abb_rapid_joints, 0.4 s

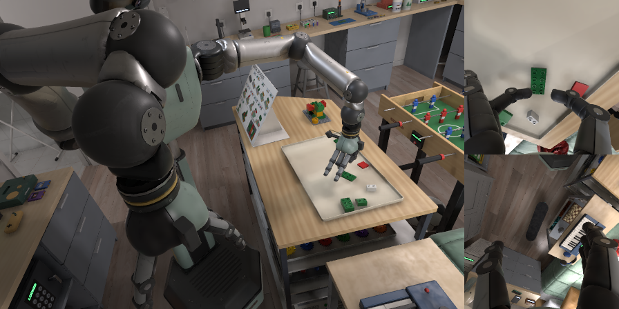R joints 136 12 -146 58 -84 59 26, 632 -263 1284, 0 0 -100, 0 100 0, 126, tips 0 -75 145, 23 74 147, 0 74 147, -23 74 147. L joints 75 70 -98 86 -68 -3 11, 472 498 854, -1 -1 -100, 8 100 -1, 27, tips 0 23 129, 23 -101 130, 0 -22 130, -23 -102 129. Torso joints 801. Base. Camera 870 -324 1631, -65 47 -60, 68 71 -17
T_ROB_R: MoveAbsJ [136.0,11.6,-146.3,57.9,-84.1,59.4,25.8], vmax, fine, tool0;
T_ROB_R: g_MoveTo 126.1;
T_ROB_R: Set_thumb [0.0,-75.3,145.1];
T_ROB_R: Set_index [23.0,73.6,146.7];
T_ROB_R: Set_middle [0.0,73.6,146.7];
T_ROB_R: Set_ring [-23.0,73.6,146.7];
T_ROB_L: MoveAbsJ [75.1,69.6,-97.5,85.8,-68.2,-3.1,11.2], vmax, fine, tool0;
T_ROB_L: g_MoveTo 27.3;
T_ROB_L: Set_thumb [0.0,23.3,128.7];
T_ROB_L: Set_index [23.0,-101.2,130.5];
T_ROB_L: Set_middle [0.0,-21.7,130.3];
T_ROB_L: Set_ring [-23.0,-102.3,129.5];
Set_torso [801.1];
Set_base [0.0,0.0,0.0];

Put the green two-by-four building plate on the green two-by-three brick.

T_ROB_R: MoveAbsJ [136.1,11.7,-146.2,58.0,-84.1,59.3,25.9], vmax, fine, tool0;
T_ROB_L: MoveAbsJ [73.7,67.4,-97.6,84.1,-66.5,-3.5,12.2], vmax, fine, tool0;
T_ROB_L: g_MoveTo 27.2;
T_ROB_L: Set_thumb [0.0,22.8,128.5];
T_ROB_L: Set_index [23.0,-102.8,129.0];
T_ROB_L: Set_middle [0.0,-22.0,130.4];
T_ROB_L: Set_ring [-23.0,-102.7,129.3];
